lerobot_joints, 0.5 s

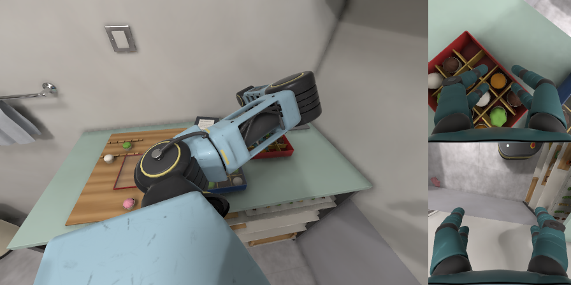R joints 112 47 -97 96 -74 97 140, 484 -204 244, 0 0 -100, 0 100 0, 112, tips 19 -66 131, 19 66 131, -19 66 131, -19 -66 131. L joints 104 7 120 83 90 89 123, 463 459 73, 28 -47 -84, -86 -51 0, 37, tips 19 27 131, 19 -27 131, -19 -27 131, -19 29 131. Torso joints 675. Base. Head 70 44. Camera 83 77 559, 25 67 -70, 94 -35 0
{"right_j1.pos": 112.0, "right_j2.pos": 46.6, "right_j3.pos": -96.9, "right_j4.pos": 96.0, "right_j5.pos": -74.1, "right_j6.pos": 97.5, "right_j7.pos": 139.6, "right_grip.pos": 100, "right_thumb_x.pos": 18.6, "right_thumb_y.pos": -65.8, "right_thumb_z.pos": 131.2, "right_index_x.pos": 18.6, "right_index_y.pos": 65.7, "right_index_z.pos": 131.2, "right_middle_x.pos": -18.6, "right_middle_y.pos": 65.7, "right_middle_z.pos": 131.2, "right_ring_x.pos": -18.6, "right_ring_y.pos": -65.7, "right_ring_z.pos": 131.2, "left_j1.pos": 104.1, "left_j2.pos": 7.4, "left_j3.pos": 119.5, "left_j4.pos": 83.4, "left_j5.pos": 90.4, "left_j6.pos": 88.6, "left_j7.pos": 123.3, "left_grip.pos": 33, "left_thumb_x.pos": 18.6, "left_thumb_y.pos": 26.8, "left_thumb_z.pos": 130.9, "left_index_x.pos": 18.6, "left_index_y.pos": -26.8, "left_index_z.pos": 131.1, "left_middle_x.pos": -18.6, "left_middle_y.pos": -27.2, "left_middle_z.pos": 130.7, "left_ring_x.pos": -18.6, "left_ring_y.pos": 29.0, "left_ring_z.pos": 131.4, "t1.pos": 674.9, "forward.pos": 0.0, "left.pos": 0.0, "turn_left.pos": 0.0, "pan.pos": 69.6, "tilt.pos": 44.2}

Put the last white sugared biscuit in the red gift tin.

{"right_j1.pos": 112.0, "right_j2.pos": 46.5, "right_j3.pos": -96.9, "right_j4.pos": 95.9, "right_j5.pos": -74.0, "right_j6.pos": 97.5, "right_j7.pos": 139.6, "right_grip.pos": 100, "right_thumb_x.pos": 18.6, "right_thumb_y.pos": -65.8, "right_thumb_z.pos": 131.2, "right_index_x.pos": 18.6, "right_index_y.pos": 65.7, "right_index_z.pos": 131.2, "right_middle_x.pos": -18.6, "right_middle_y.pos": 65.7, "right_middle_z.pos": 131.2, "right_ring_x.pos": -18.6, "right_ring_y.pos": -65.7, "right_ring_z.pos": 131.2, "left_j1.pos": 109.3, "left_j2.pos": 13.5, "left_j3.pos": 110.1, "left_j4.pos": 92.6, "left_j5.pos": 76.7, "left_j6.pos": 98.3, "left_j7.pos": 99.9, "left_grip.pos": 33, "left_thumb_x.pos": 18.6, "left_thumb_y.pos": 27.0, "left_thumb_z.pos": 131.0, "left_index_x.pos": 18.6, "left_index_y.pos": -26.8, "left_index_z.pos": 131.2, "left_middle_x.pos": -18.6, "left_middle_y.pos": -27.6, "left_middle_z.pos": 130.8, "left_ring_x.pos": -18.6, "left_ring_y.pos": 27.3, "left_ring_z.pos": 131.3, "t1.pos": 674.4, "forward.pos": 0.1, "left.pos": 0.0, "turn_left.pos": 0.0, "pan.pos": 69.5, "tilt.pos": 44.2}
